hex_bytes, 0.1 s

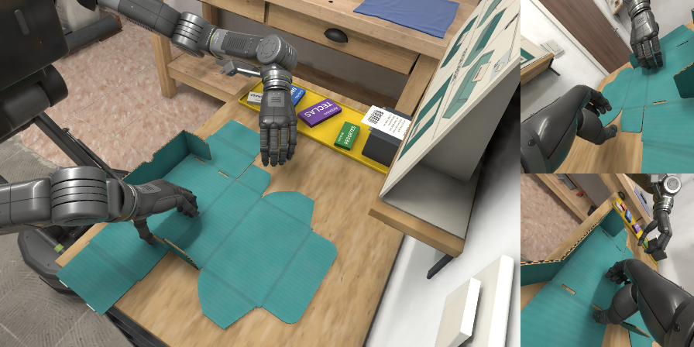R -145 594 352, 16 98 -9, 56 -2 83, 70, tips 14 3 124, 21 88 125, 4 88 125, -12 89 122, -27 89 109. L 54 552 503, 5 91 -41, 6 41 91, 30, tips 15 -25 124, 21 -70 125, 4 -71 125, -12 -72 122, -28 -74 109. Base. Camera 611, 5 77 63, 100 -7 0

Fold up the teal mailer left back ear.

8008008008008008006D580080080080080080080080080080080080080080080081581B7F280F82A859A5A800800800800800800800800800800800800800800800800800800
